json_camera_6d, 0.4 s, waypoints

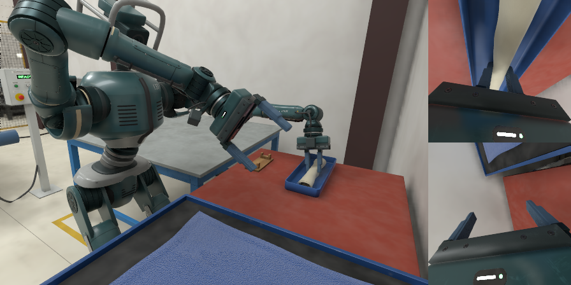R 106 9 506, 67 68 -29, -46 69 56, 110. L 370 99 927, -2 100 -8, 82 -3 -57, 28. Base. Camera 1248, 2 -96 -29
{"right": {"position": [0.106, 0.009, 0.506], "rotation": [-0.579, 0.239, -0.780, -0.462, 0.692, 0.555], "gripper": 0.110}, "left": {"position": [0.370, 0.099, 0.927], "rotation": [0.574, 0.078, 0.815, 0.819, -0.034, -0.573], "gripper": 0.028}, "base": [0.000, 0.000, 0.000]}

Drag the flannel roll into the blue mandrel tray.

{"right": {"position": [0.106, 0.009, 0.506], "rotation": [-0.579, 0.239, -0.780, -0.462, 0.692, 0.555], "gripper": 0.110}, "left": {"position": [0.369, 0.099, 0.927], "rotation": [0.574, 0.079, 0.815, 0.819, -0.032, -0.573], "gripper": 0.048}, "base": [0.000, 0.000, 0.000]}
